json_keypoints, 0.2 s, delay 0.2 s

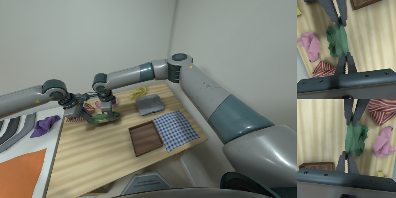R 514 190 133, 4 13 -99, 99 10 5, 9. L 501 308 134, 8 -11 -99, -99 -11 -7, 8. Base. Camera 135 -6 661, 68 -8 -73, -11 -99 0
{"right": {"points": [510.0, 174.3, 251.5, 500.1, 188.0, 131.8, 528.9, 191.0, 133.2]}, "left": {"points": [490.9, 321.3, 252.5, 487.3, 306.8, 132.6, 514.7, 309.8, 134.6]}, "base": [0.0, 0.0, 0.000]}

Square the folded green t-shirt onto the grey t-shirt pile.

{"right": {"points": [524.5, 164.0, 310.7, 509.0, 175.9, 191.5, 535.4, 180.3, 191.5]}, "left": {"points": [502.9, 310.4, 312.8, 492.2, 293.6, 193.8, 517.6, 297.7, 193.7]}, "base": [0.2, -0.1, 0.000]}
